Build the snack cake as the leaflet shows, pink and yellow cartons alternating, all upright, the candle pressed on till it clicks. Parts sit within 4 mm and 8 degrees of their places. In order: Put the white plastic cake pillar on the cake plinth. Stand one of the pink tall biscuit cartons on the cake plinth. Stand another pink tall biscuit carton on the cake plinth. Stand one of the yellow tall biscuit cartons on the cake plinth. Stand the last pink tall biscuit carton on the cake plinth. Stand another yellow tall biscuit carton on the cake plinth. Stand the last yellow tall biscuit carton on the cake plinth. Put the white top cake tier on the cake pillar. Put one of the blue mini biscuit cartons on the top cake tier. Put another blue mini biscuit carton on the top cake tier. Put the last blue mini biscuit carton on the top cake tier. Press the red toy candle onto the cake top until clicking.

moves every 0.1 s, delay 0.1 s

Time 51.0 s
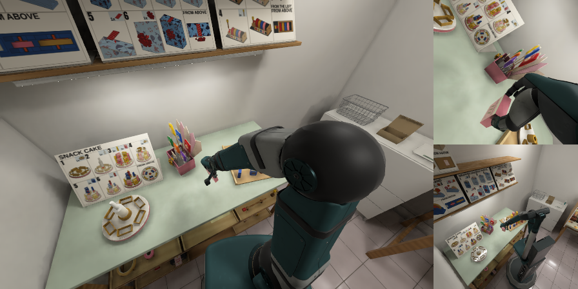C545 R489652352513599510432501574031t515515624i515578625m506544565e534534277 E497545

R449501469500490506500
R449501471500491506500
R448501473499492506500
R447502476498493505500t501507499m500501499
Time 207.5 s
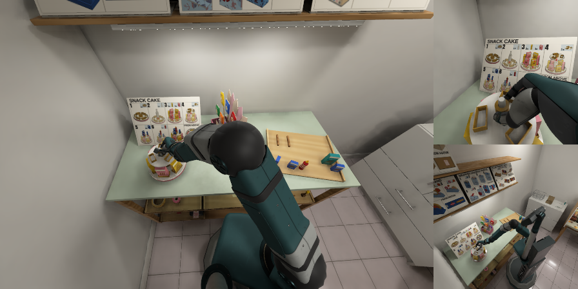C553 R429654355436577495492500600016t515525624i515567625m507545563e510552287 E519554

R497498500502490486500t499505499i501495499m500500502
R497499500503489486500t500505499m500500502
R497499500503488487500m500500502
R498499500504488488500m500499502
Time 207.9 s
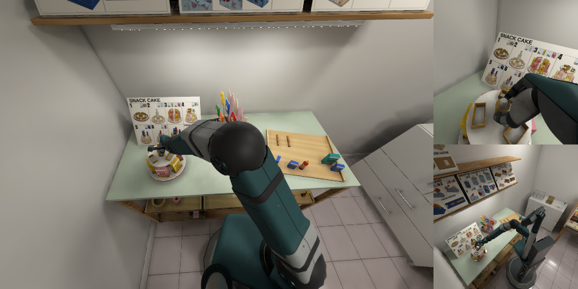C553 R428654355455589489476500597016t515525624i515567626m507545565e510552287 E519554

R498499500504488488500
R497499500504487489500t500504499
R497499500505487489500m500500501
R498499499505487490500
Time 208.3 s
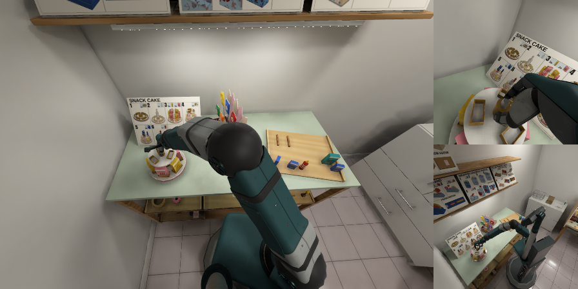C553 R428654355473596487458500591016t515525624i515567626m507544567e509553287 E519554

R498499499505487491500i500495499
R498499499506486491500
R498500499506486492500
R498500498506486492500
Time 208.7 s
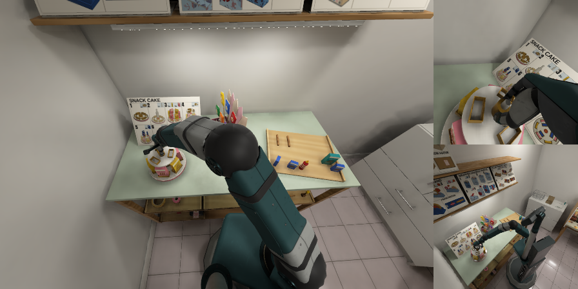C553 R428654355489599492441500581016t515525624i515567626m507544567e508554287 E519554

R498499498507486492500
R498499498507486493500
R498500498507486494500
R499500498508486494500
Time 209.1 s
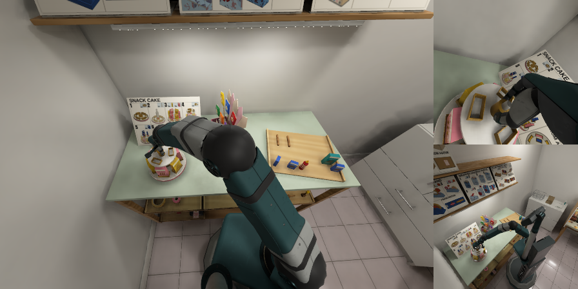C553 R428654355501600501425500566016t515525624i515567626m507544567e507555287 E519554

R499500498508487494500
R499500498506489496500
R500500499505492497500
R500500499
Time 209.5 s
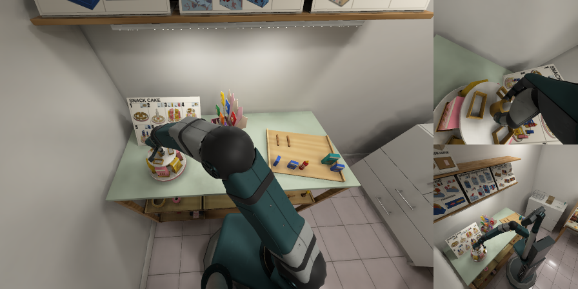C553 R427654354507599512415500552016t515525624i515567626m507544567e506555287 E519554

hold
hold
hold
hold
R500500500502497499500
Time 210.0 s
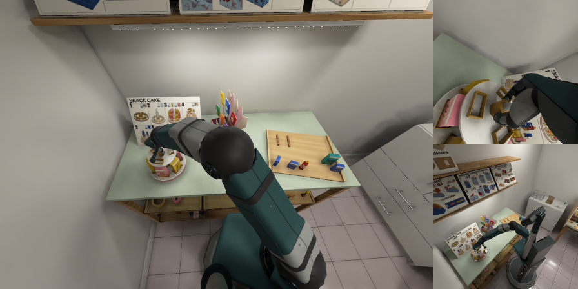C553 R427654354508599513414500550016t515525624i515567626m507544567e506555286 E519554

R500500499504494498500
R500500498504493497500
R500500499504494498500
hold
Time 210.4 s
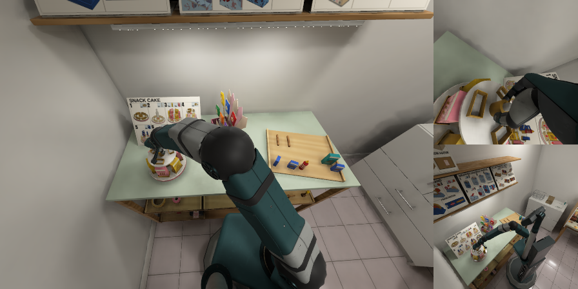C553 R427654354510598519410501543016t515525624i515567626m507544567e506554286 E519554

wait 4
Rt500502500i500498500
R500499500t500499500i500499500
Rt500498500i500502500
R500496500t500496500i500504500
R501487499t500491500i500510500m500500502
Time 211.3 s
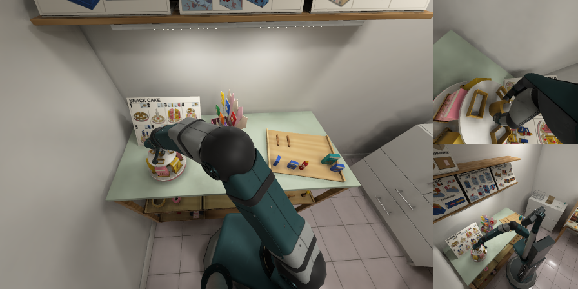C553 R427654354509597520409500542019t515522624i515569626m507544567e506554286 E519554

R503476500t500493500m500499503
R512467505500502500500t500497500i500505500m499500505
R523463511500504500500m499500504
R533465515499507500500m500501503
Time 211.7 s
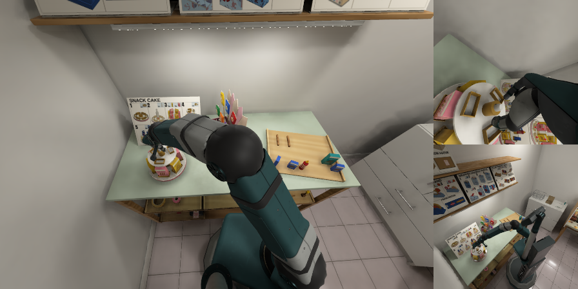C553 R431643356510597520410500544030t515516624i515577626m506543572e512548283 E519554

R540469516499508500500
R544471517499509500500m500500501
R546472516499509500500
R547471514499509500500
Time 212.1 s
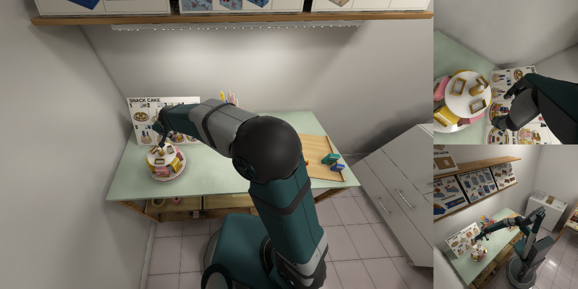C553 R447630362511598518416500554029t515516624i515578626m506544574e523541279 E519554

R547471513499509500500
R548472511499509500500
R548472510499509500500
R549472508499509500500
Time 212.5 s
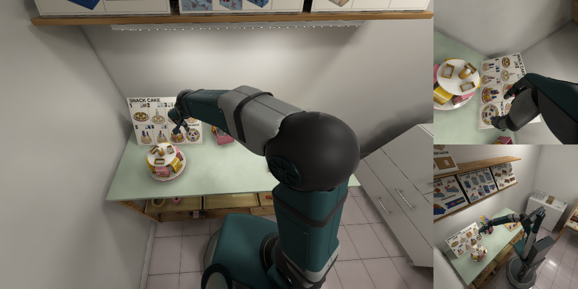C553 R467618366513598515424500565029t515516624i515578626m506543574e534535273 E519554

R549471507499510500500
R549472505499510500500
R550473504500510500500
R551476503500510500500
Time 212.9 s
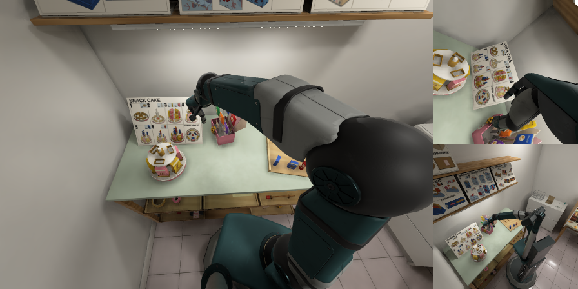C553 R487605368514598512434500575029t515516624i515578626m506543574e542532265 E519554

R553478502499511500500
R554481501499512501500
R555485500499513501500
R557489499499513500500
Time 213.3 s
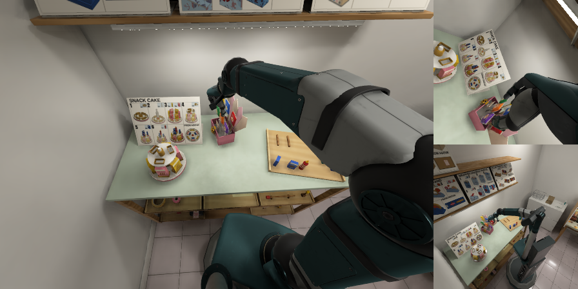C553 R508597368514599509448499585029t515516624i515578626m506543574e548530257 E519554

R558493498499513500500
R558500497499513500500
R557506496500514500500
R557513496500514501500
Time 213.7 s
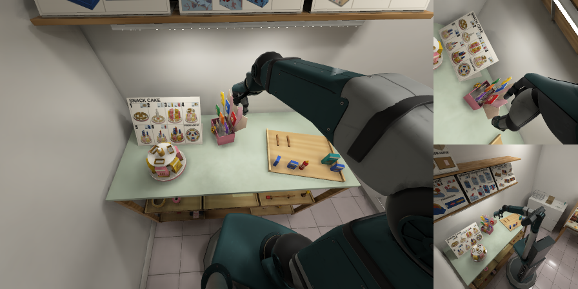C553 R531595366514599505465500594029t515516624i515578626m506543574e551529251 E519554

R556518496499514501500
R553524495499513500500
R551528495500513500500
R549532494500513500500
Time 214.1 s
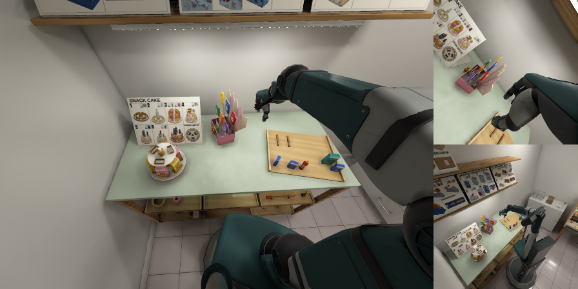C553 R553603364513599502485500599029t515516624i515578626m506543574e552529249 E519554

R547535494500512500500
R545537494500511500500
R543539494500511500500
R542540493500511501500
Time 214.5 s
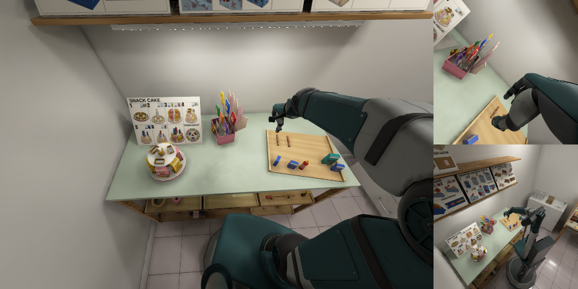C553 R571618361512599500502500600029t515516624i515578626m506543574e554529254 E519554

R541540491500511501500
R541540490500511500500
R540540488500510500500
R540541487500511500500
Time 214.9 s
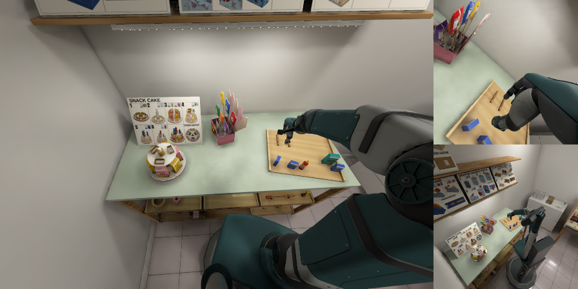C553 R587635358510599498518501598029t515516624i515578626m506543574e558531263 E519554

R539540486501511500500
R537539485501510500500
R533536486500509500500
R524530489500506500500
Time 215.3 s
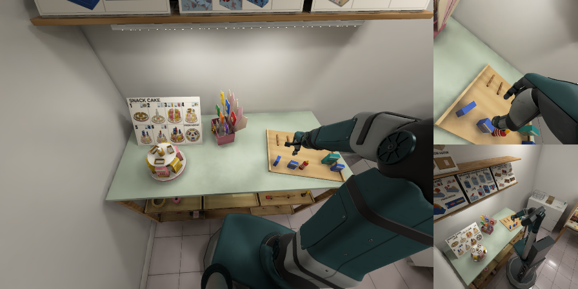C553 R602651352509600497533500594029t515516624i515578626m506543574e566534273 E519554

R514522493500504500500
R507512496
hold
hold
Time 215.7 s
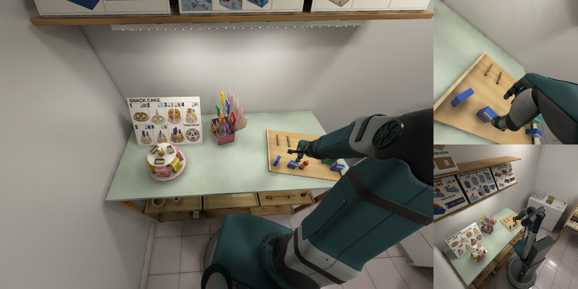C553 R607659350508600496538501593029t515516624i515578626m506543574e569536276 E519554

hold
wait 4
R500500501
hold
hold
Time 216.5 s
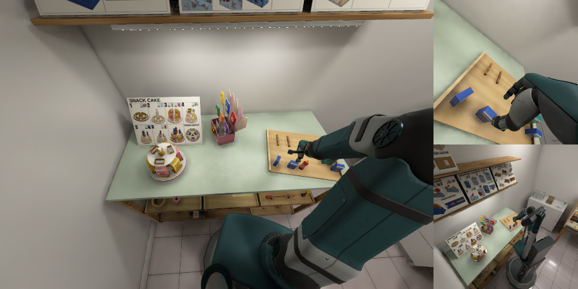C553 R607659350508600496538501593029t515516624i515578626m506543574e569536276 E519554

hold
R503507500500501500500t501505500i501493500
R505515500501502500500
R506522500501502500500t500505500i500494500
R506525500500502501500t500501500
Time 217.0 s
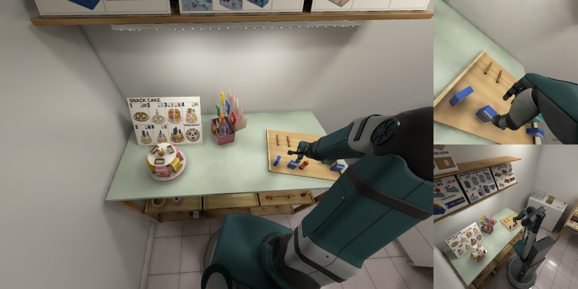C553 R608663350508600497539500592022t515520624i516572626m506543574e572539280 E519554

R505526500500502501500t500504500i500494499m500500499
R504524500t500502500i500499500m500500501
R502520500501501500500t500502500m500500501
R500514500i500502500
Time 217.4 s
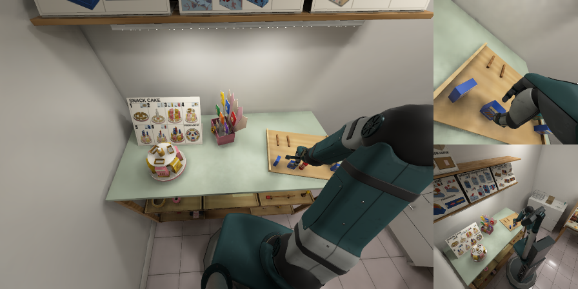C553 R610674350507600496541500591018t515523624i515569626m506543574e577544288 E519554

R500507500
R500502500
hold
hold
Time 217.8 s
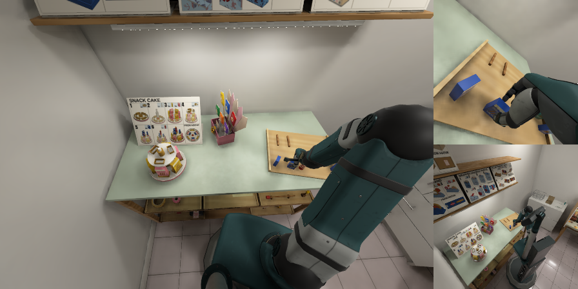C553 R610676350507600497542500591018t515523625i515570625m506543574e577545289 E519554

hold
Rt500505500i500495500
hold
Rt500505500i500495500
Rt500505500i500495500
Rt500504500i500495500
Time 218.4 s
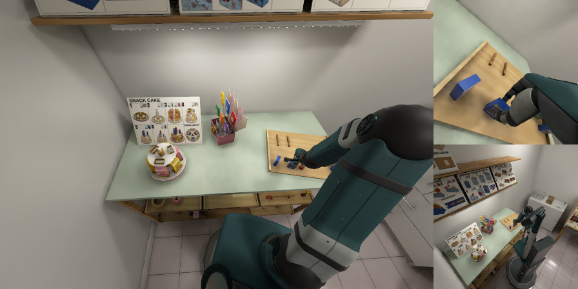C553 R610676350507600497542500591010t515529625i516565626m506543574e577545289 E519554

Rt500504500i500494500
Rt499500500i500498500
Rt500504498i501495498m500500499
Rt500506498i501495498m500500497
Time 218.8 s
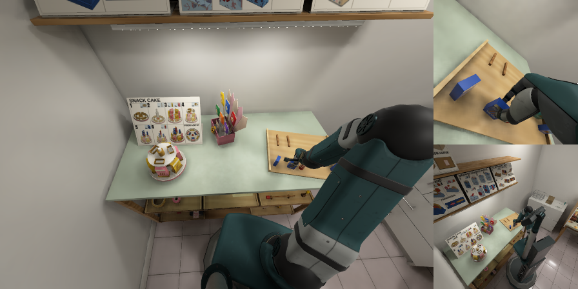C553 R610676350507600497542500591007t515530625i515561626m506543574e577545289 E519554

Rt501508498i501494498
R500494500m500500497
R500482500t500506499m500500497
R494470503500498500500m500500497
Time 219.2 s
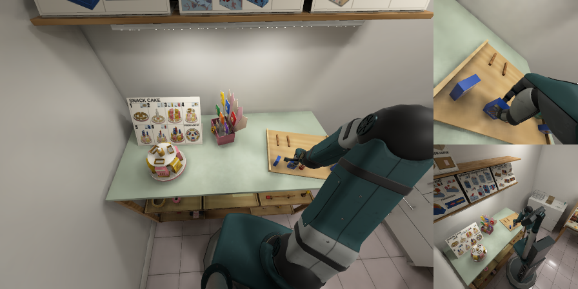C553 R610675350507600497542500591005t515532624i516560625m506544571e576543287 E519554

R483462508500495500500
R474458513500492500500t501506499m500500497
R469458514500491500500
R468458514499491500500
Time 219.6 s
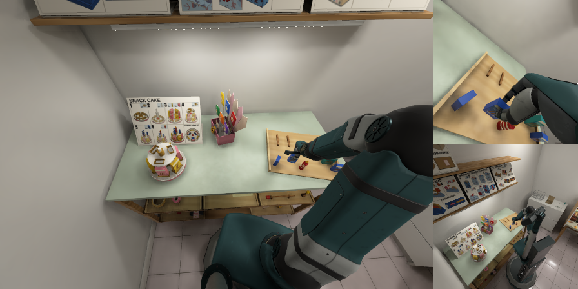C553 R602658354508600498534499594006t515532625i516560625m506544567e566536276 E519554

R467458513499491500500
R466458513500491500500
R465459512500491500500
R465459511500491500500
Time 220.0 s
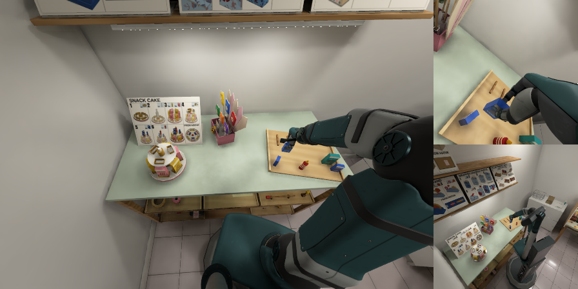C553 R589640359509600498521500598006t515532625i516560625m506544567e558531265 E519554

R464459510500491500500
R463459509500491500500
R463459508500491500500
R463460507500491500500
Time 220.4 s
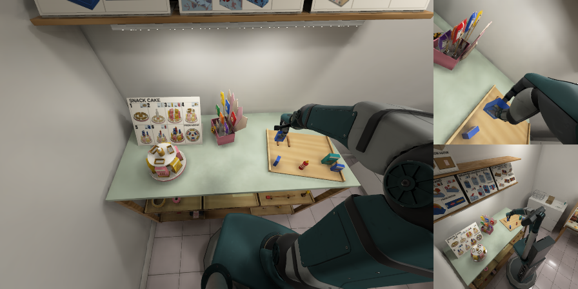C553 R575623363510599500508499600006t515532625i516560625m506544567e554529256 E519554

R461461507500491500500
R459462507500490500500
R457465507499490500500
R455468508500489500500
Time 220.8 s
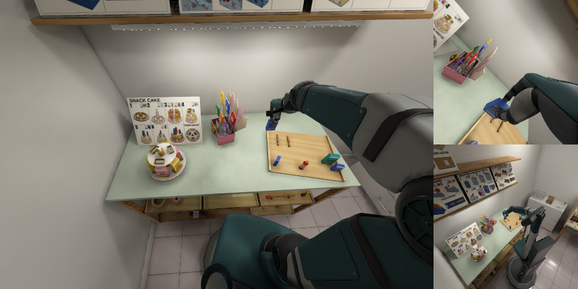C553 R559606365511599501494500600006t515532625i516560625m506544567e552529251 E519554

R453471508500489500500
R450475508500488500500
R448479508500488500500
R446485508500488500500
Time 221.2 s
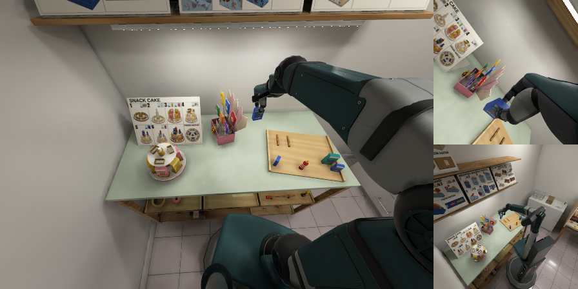C553 R540594369511599503477500597006t515532625i516560625m506544567e551529253 E519554

R444491507500488500500
R443497506500488500500
R443501506501488500500
R443506505501488500500
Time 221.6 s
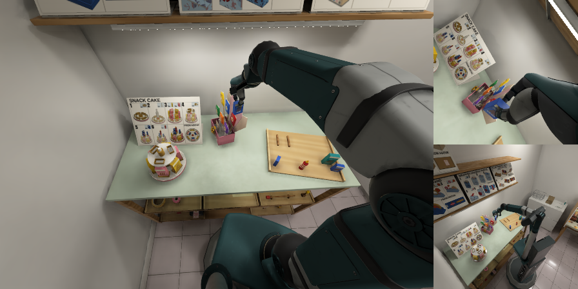C553 R517591372511599505460500592006t515532625i516560625m506544567e548530260 E519554

R444512504500489500500
R445516503500490500500
R446519502501490501500
R446522501501490501500
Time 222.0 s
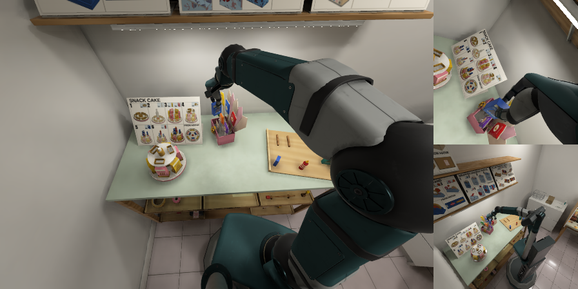C553 R495596373511599506446501584006t515532625i516560625m506544567e542532268 E519554

R448524500500491500500
R449526499500491500500
R450527497501491500500
R450527495501491501500t502507498i500495499
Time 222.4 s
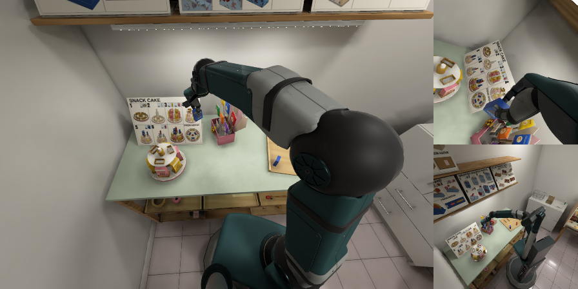C553 R474606374511599508435501576006t515532625i516560625m506544567e533537276 E519554

R450527494501492501500
R451526492500492500500
R451526491500492500500
R451526489501492501500
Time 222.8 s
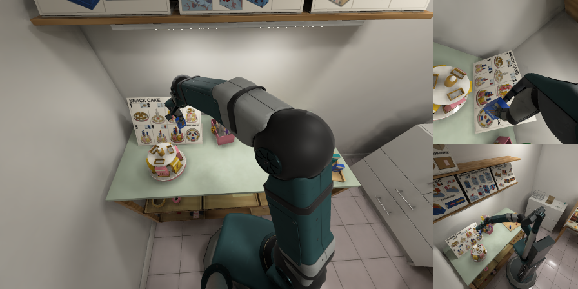C553 R454617371510599510426501567005t517533624i515561626m506544567e523543282 E519554

R452526487501492501500
R453525485501492500500t500505498
R454525484501492500500
R455524483501493500500
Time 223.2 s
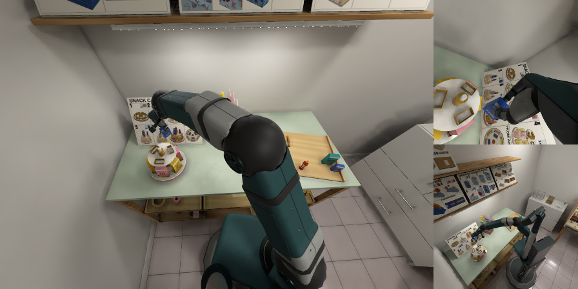C553 R434627366509599512418501558005t517533624i515561626m506544567e512550286 E519554

R458522483500493501500
R467520485500495500500
R480519490500497500500
R491514495501498501500t499505499
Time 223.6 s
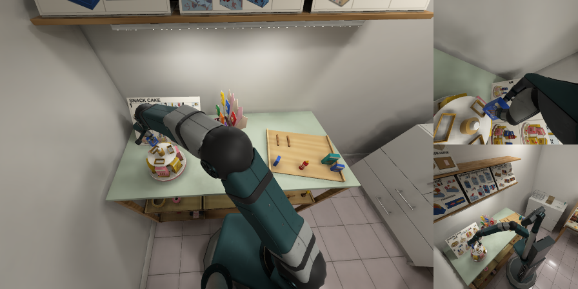C553 R418637360508599512413501550005t517532624i515561626m506544567e504557288 E519554

hold
hold
hold
hold
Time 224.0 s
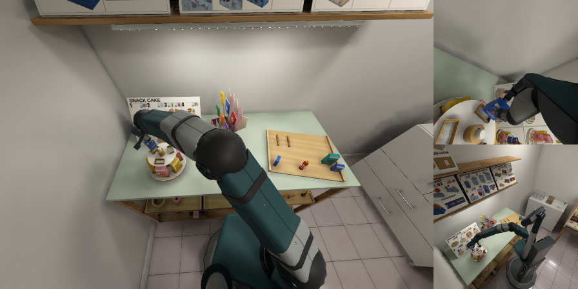C553 R417639360507599513413500549005t516532624i515561626m506544567e503558288 E519554

R500500500
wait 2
R500502499502498501500
R500505498505496501500
R501508498504497501500
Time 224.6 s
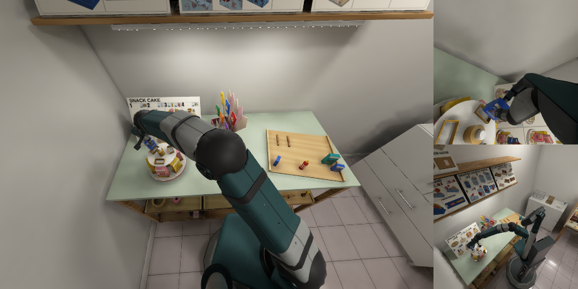C553 R416640359506599516412498547005t516532624i515561626m506544567e504557287 E519554

R501510499
R500507500
hold
R500500499
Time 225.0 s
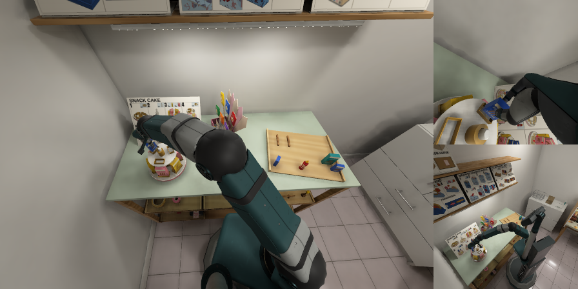C553 R416643359505598518411496546005t516532624i515561626m506544567e503558287 E519554

hold
hold
hold
R501503500501500500500
R501506500
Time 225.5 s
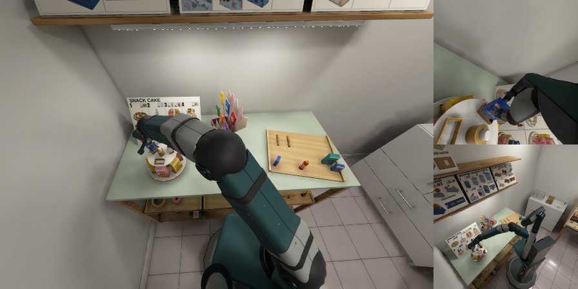C553 R416643359505598518411496546005t516532624i515561626m506544567e503558287 E519554

R501509500501500500500
R501509501
R502508502
R502506503
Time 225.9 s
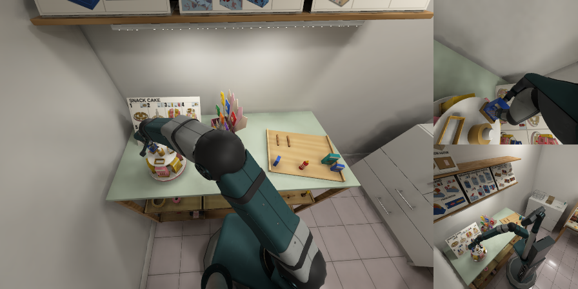C553 R417647359505598519411496545005t516532624i515561626m506544567e503559288 E519554

R501504502
Ri501493498
hold
hold
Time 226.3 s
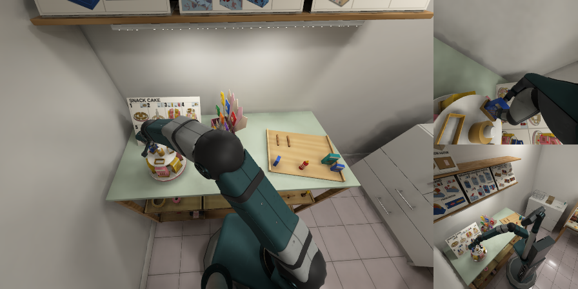C553 R417649360505598519411496545005t515532624i515561626m506544567e502559288 E519554

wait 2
E497500
E481494
E453485
E428476
